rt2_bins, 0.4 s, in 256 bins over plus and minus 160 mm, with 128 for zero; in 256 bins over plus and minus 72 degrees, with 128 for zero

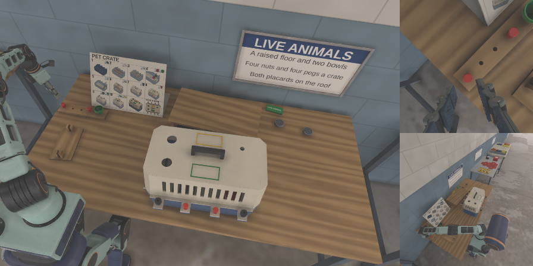R 628 304 145, 13 -8 -99, -50 -87 0, 37. Base. Camera -222 -567 1192, 58 6 -81, 17 -98 5

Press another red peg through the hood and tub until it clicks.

0 129 128 115 128 128 128 187 128 128 128
